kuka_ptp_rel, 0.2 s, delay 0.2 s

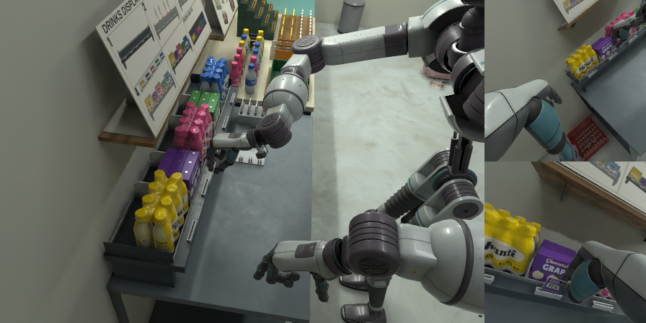R joints 84 12 -92 93 14 -84 104, 748 178 220, 33 11 -94, 93 -22 30, 0, tips 21 48 153, 25 66 154, 9 56 79. L joints 115 106 -102 110 91 -54 -7, 487 649 357, 0 1 -100, -99 17 0, 85, tips 21 14 152, 22 -130 152, 9 -54 93. Torso joints 535. Base. Camera 562 1095 1089, 8 -74 -67, -99 -15 5

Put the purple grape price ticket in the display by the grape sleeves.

R: PTP_REL {A1 -0.05, A2 -0.24, A3 0.00, A4 -0.50, A5 -0.05, A6 0.22, A7 -0.09}
L: PTP_REL {A1 0.01, A2 0.05, A3 -0.05, A4 -0.11, A5 0.14, A6 0.06, A7 -0.20}
L: GRIP(85.4)
